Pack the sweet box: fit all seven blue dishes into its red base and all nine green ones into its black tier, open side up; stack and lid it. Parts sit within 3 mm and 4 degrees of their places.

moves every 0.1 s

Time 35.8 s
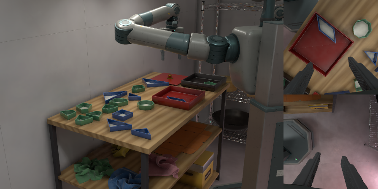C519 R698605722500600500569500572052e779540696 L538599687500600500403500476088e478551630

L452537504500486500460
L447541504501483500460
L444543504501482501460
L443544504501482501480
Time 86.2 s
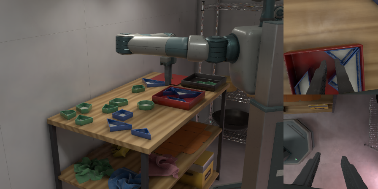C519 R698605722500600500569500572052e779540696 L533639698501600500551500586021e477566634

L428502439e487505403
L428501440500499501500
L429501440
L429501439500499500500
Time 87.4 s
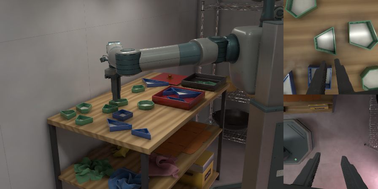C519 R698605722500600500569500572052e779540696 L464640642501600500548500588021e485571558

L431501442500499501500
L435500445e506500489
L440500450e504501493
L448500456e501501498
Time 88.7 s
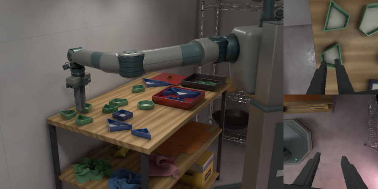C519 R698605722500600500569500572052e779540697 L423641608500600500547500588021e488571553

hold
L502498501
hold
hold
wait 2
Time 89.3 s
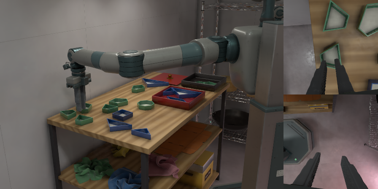C519 R698605722500600500569500572052e779540697 L423641609500600500547500588021e487571553

L501512499
L501525499500499500500
L502534499
L501534499e498506504
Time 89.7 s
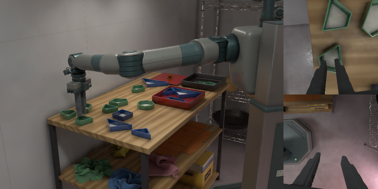C519 R698605722500600500569500572052e779540697 L423649609500600500547500588021e487572554

L501527499500500500500
L501519499
L501512500
L501507500500500500522
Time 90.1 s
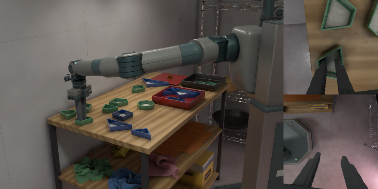C519 R698605722500600500569500572052e779539697 L423656609500600500547500588021e487573555

L501503500
L501501499
L501500499
L501497499
L501490499
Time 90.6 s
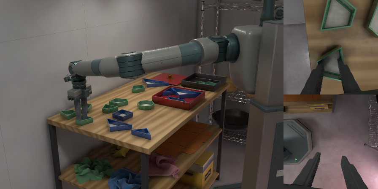C519 R698605722500600500569500572052e779539697 L423657609500600500547500588035e486573555

L501480499
L501470499
L502464499
L501466500e502498497
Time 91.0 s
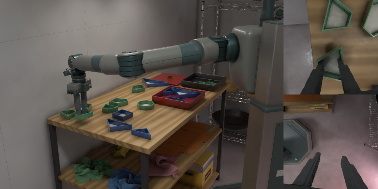C519 R698605722500600500569500572052e779539697 L423648609500600500547500588035e487572554

L501472500e501501499
L501483499e500502500
L501491499
hold
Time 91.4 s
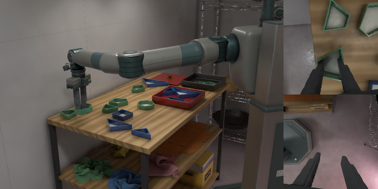C519 R698605722500600500569500572052e779540697 L423642609500600500547500588035e487572554

hold
hold
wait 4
L510498506
L520498514500501501500
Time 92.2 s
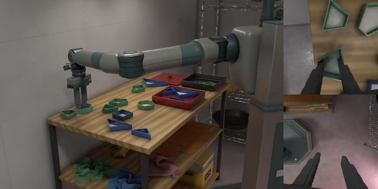C519 R698605722500600500569500572052e779540697 L424642610500600500547500588035e487572554

L533497523500502501500
L542497530500504500500
L550497536500507500500e502501497
L555497540500510499500e500502500
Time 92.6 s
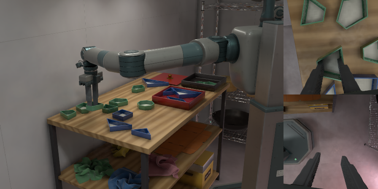C519 R698605722500600500569500572052e779540697 L438642620499600499551501586035e488571552

L558497542501513499500e497501505
L559497542500515499500e495499508
L560497542500516499500e492498514
L560497543500516499500e490501518
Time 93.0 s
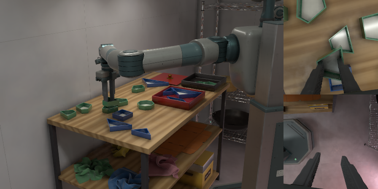C519 R698605722500600500569500572052e779540697 L457641634499600499565501576035e487571554

L559497543501516499500
L559498543501516499500
L559498543501516499500
L560497543500516499500
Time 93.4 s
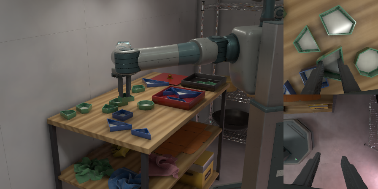C519 R698605722500600500569500572052e779540697 L477641648499600500578501563035e483571562

L560497543500517499500
L559497542500517499500
L559498542500516499500
L559498542501516499500
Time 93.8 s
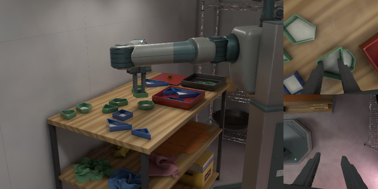C519 R698605722500600500569500572052e779540697 L494641660500600499587501549035e477569578

L559497543501516499500
L559497542501516500500
Re500500500 L559497542500516500500e493496575
L559498542500516500500
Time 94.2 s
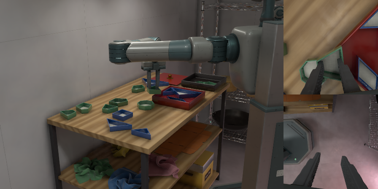C519 R698605722500600500569500572052e779540696 L516640676499600500595501530035e474569600

L559497542500516499500
L559497542500516499500
L559497542501516499500
L559497542501516499500e518494580
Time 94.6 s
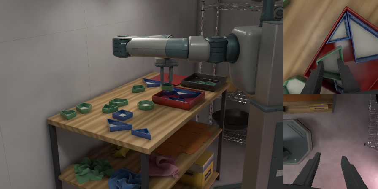C519 R698605723500600500569500572052e779540696 L535639690499600500599501512035e476567627

L559498542501516499500
L559497542500516500500
L558497542500516500500
L559498542500516500500
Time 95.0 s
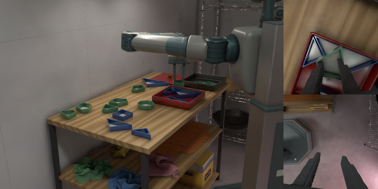C519 R698605723500600500569500572052e779540696 L555639705499600499600501494035e485565653

L559498542501516499500
L559498542501517499500e542498563
L558497542501517499500
L558497542501516500500
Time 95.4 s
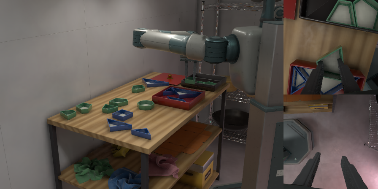C519 R698605723500600500569500572052e779540696 L572639717500600499597500477035e499565675

L558497542501516500500
L558498542501516500500
L558498542501516499500
L557498542501515499500e558500542
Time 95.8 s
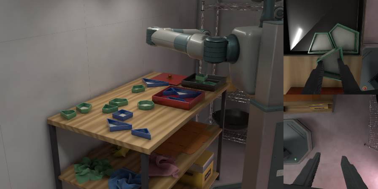C519 R698605723500600500569500572052e779540696 L594638733499600499590500457035e517565692

L556500541501512499500
L553503539501509500500
L547507534501506500500
L540510530501504500500
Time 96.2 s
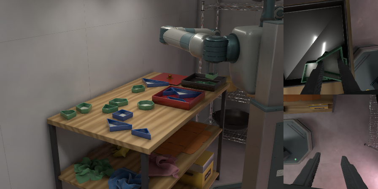C519 R698605723500600500569500572052e779539696 L612640745499600499585500448035e536566703

L530511523
L521511517
L512508509
L505504504
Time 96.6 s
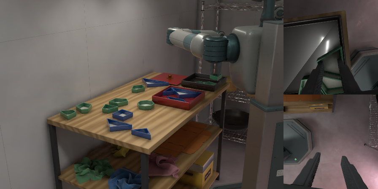C519 R698605723500600500569500572052e779539696 L619643751499600499585500447035e546568708

L502501500501500499500
hold
L499499499
hold
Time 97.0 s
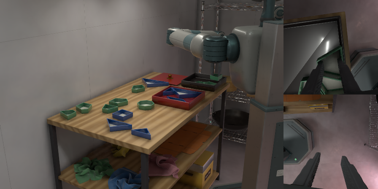C519 R698605723500600500569500572052e779539696 L619644751500600500585500447035e547569708

hold
hold
L498498498
hold
hold
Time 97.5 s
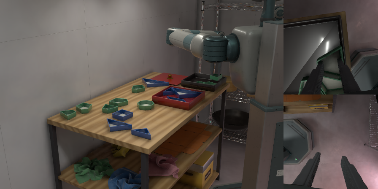C519 R698605723500600500569500572052e779539696 L619643751500600500585500447035e546569707

L499499498
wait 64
L500500498
L501503497
L501509497
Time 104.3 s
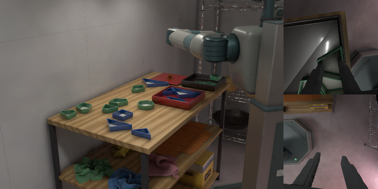C519 R698605723500600500569500572052e779539696 L619644751500600500585500447035e546569707

L501515498
L500519499
L499520499
L499518498
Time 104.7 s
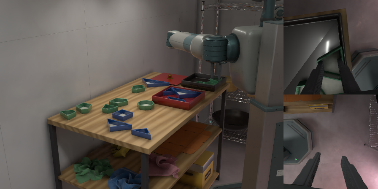C519 R698605723500600500569500572052e779539696 L619651751500600500585500447035e546573707

L499514498
L499509499
hold
L500502499
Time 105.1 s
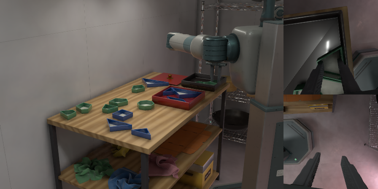C519 R698605723500600500569500572052e779539696 L619654750500600500585500447035e547575707

L500501499500500500490
L500500499500500500490
L499499499500500500490
L499497499
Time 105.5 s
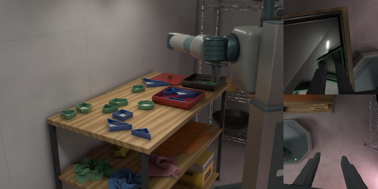C519 R698605723500600500569500572052e779539696 L619654750500600500585500447020e547575707

L499493499
L499482499
L498471498
L491462492
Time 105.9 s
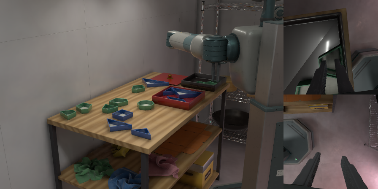C519 R698605723500600500569500572052e779539696 L619648750500600500585500447020e546573707

L481459484
L467468472
L455479463500500500528
L447491457499499500500e443492470
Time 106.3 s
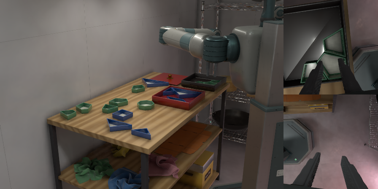C519 R698605723500600500569500572052e779539696 L608639742500600501585500447048e535566703

L443496455
L443500454499499500500
L443501453
L443502453499499500500
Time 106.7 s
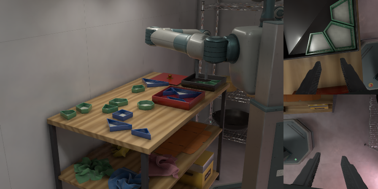C519 R698605723500600500569500572052e779540696 L589638727500600501585500448048e516565691

L443502453
L443502453499498500500e451499448
L443502453e454500445
L443501453e454500439
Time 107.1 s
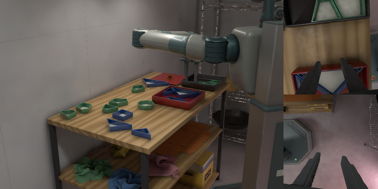C519 R698605723500600500569500572052e779540696 L570639713500600500586500449048e498565674

L443501453499499501500
L443502453
L444502453499499501500
L444502453
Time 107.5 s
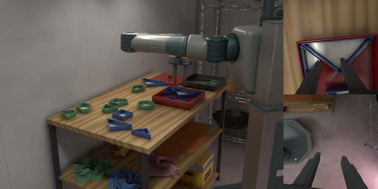C519 R698605722500600500569500572052e779539696 L551640698500600500587500450048e484566651

L444501454500498500500
L444501454
L444501454
L444501454
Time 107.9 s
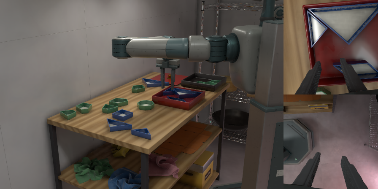C519 R698605722500600500569500572052e779539696 L532640683500600501587500452048e475568624

L445501454499499501500
L446501455
L448501457
L453501461500499500500
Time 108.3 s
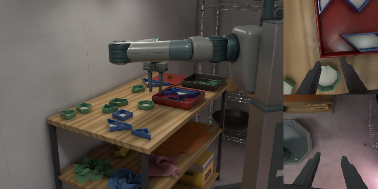C519 R698605722500600500569500572052e779539696 L514641669500600500588500452048e474568597

L460501466e509503446
L468500473e508504459
L476500479e508504471
L485499487e505502484
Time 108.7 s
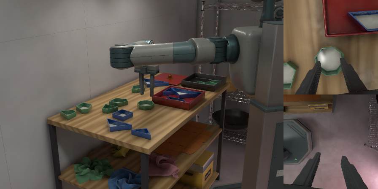C519 R698605722500600500569500572052e779540696 L503641660501600500588500453048e477569580

Le503501494
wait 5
L501499500
hold
hold
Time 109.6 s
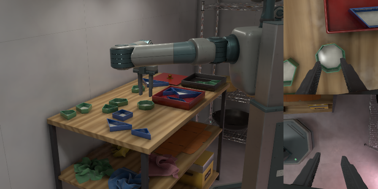C519 R698605722500600500569500572052e779540696 L502641659500600500588500453048e477570578

L501500500
hold
hold
L501499499
L501506499
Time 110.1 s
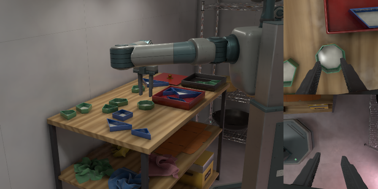C519 R698605722500600500569500572052e779540696 L503642659500600500588500453048e477570578

L500518498
L500529498
L500534498
L500531499500500501500
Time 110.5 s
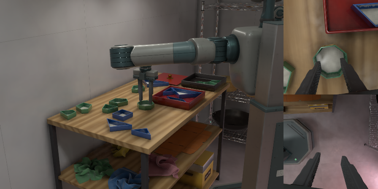C519 R698605722500600500569500572052e779540696 L502651659500600500588500453048e477570579

L501524499
L501516499
L501509499500500500500
L500505499500500500522
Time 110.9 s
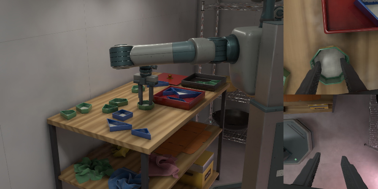C519 R698605722500600500569500572052e779540696 L502657659500600500588500453048e477570581

L500503500
L501501500
L501498500
L501491499
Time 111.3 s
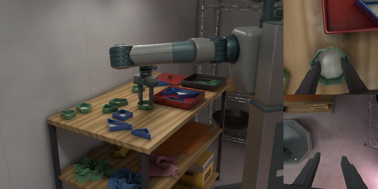C519 R698605722500600500569500572052e779540696 L502657659500600500588500453063e477570581

L500480499
L503467502
L507455506500499500500
L517454516500498500500
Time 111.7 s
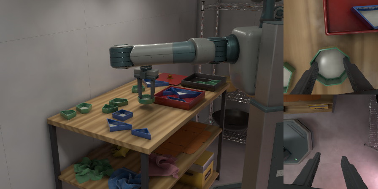C519 R698605722500600500569500572052e779540696 L504646660500600500589500453063e477570580

L529461529500495500500
L540473540500493500500e489496563
Re500497500 L546484547500491500500e491493576
L549492550500490500500e495491582
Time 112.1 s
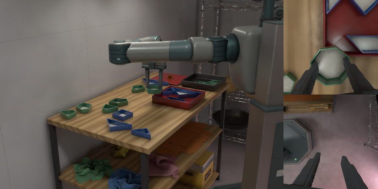C519 R698605723500600500569500572052e779539696 L516638674500600500592500461063e474569597

L550496550500489500500
L550498550500488500500
L550499550500488500500
L550499550501489500500
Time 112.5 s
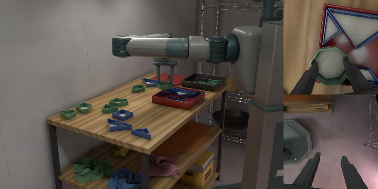C519 R698605722500600500569500572052e779539696 L533638690499600499596500474063e475566625

L551499550501489500500e522495580
L551499551501489500500e525495576
L551499551501489500500e529495573
L550499551501489499500
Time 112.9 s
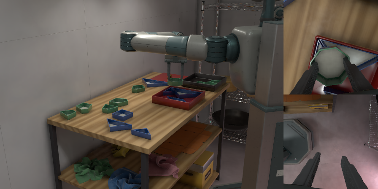C519 R698605723500600500569500572052e779539696 L550638707499600499599501486063e484565651

L550499550501489499500
L550499550501489500500
L550499550501489500500
L550498551501489500500
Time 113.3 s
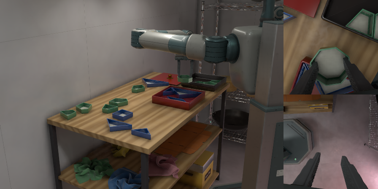C519 R698605723500600500569500572052e779539696 L566638724499600499600501499063e497565672

L550498551501488500500e548497553
L550499551501488500500
L549499551501489500500
L548500550501489500500
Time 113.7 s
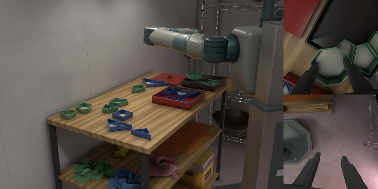C519 R698605723500600500569500572052e779539696 L581638739499600499599501511063e514564689

L547502548502490500500
L543506544502492500500
L537509538502495499500
L530511531501497499500
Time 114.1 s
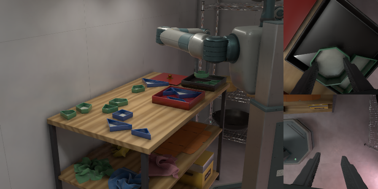C519 R698605723500600500569500572052e779539696 L598640756500600499598501521063e531566701

L522512524
L514509516
L507506508
hold
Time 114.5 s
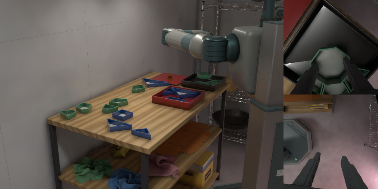C519 R698605723500600500569500572052e779539696 L603644761500600499597500522063e539569705

hold
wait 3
L499498499
L498498498
hold
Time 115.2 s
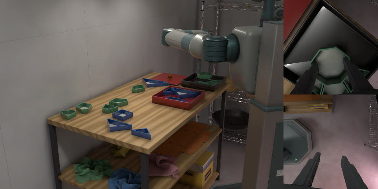C519 R698605723500600500569500572052e779539696 L603644761500600500598500522063e539569705

hold
hold
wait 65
L499507499
L500516500
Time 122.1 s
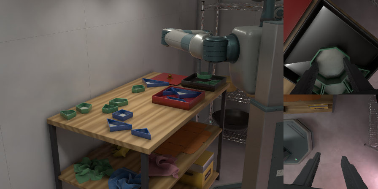C519 R698605723500600500569500572052e779539696 L603644761500600500598500522063e539569705

L500523499
L500523499
L499520499
L499515499
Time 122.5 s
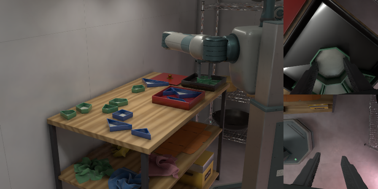C519 R698605723500600500569500572052e779539696 L603652761500600500598500522063e540574705

L499509499
hold
L499502498
L499501499500500500490
